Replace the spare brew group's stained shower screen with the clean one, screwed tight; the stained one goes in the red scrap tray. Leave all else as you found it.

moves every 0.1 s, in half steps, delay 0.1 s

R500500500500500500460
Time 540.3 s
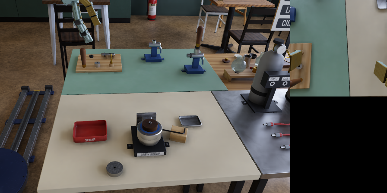C533 R451610538538592505497507400176e363430513

R502500495502506499460
R505502490504514501460
R510504480509526501460
R517504471511540502460
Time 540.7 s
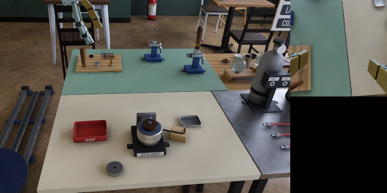C533 R452611536538592504489509401145e363430513

R522504459516554503460
R525506451520564504460
R529504448520568502461
R529504448520570502500
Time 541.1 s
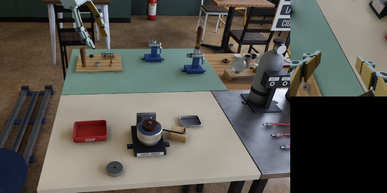C533 R456612526537593501448521417087e367431510

R529504448520570502500
R530504445519570500500
R530502447519570500500
R530502447519570500500
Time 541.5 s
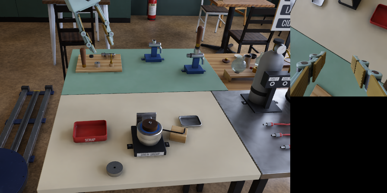C533 R462614515535594497414531460069e372433506

R528504446518570498500
R529504448518570498500
R530502445518570498500
R530504445518570496500
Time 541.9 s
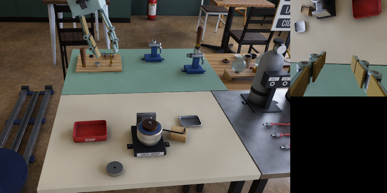C533 R468615503532594494407533516069e377436501

R528506446520570495500
R528504446520570495500
R530504445518570496500
R529506448518570496500
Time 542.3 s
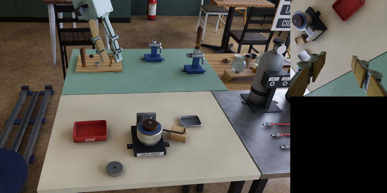C533 R475617491530595492431528567069e382438495

R529506448519568493500
R528506446519568493500
R528504446519570493500
R528506446518570496500
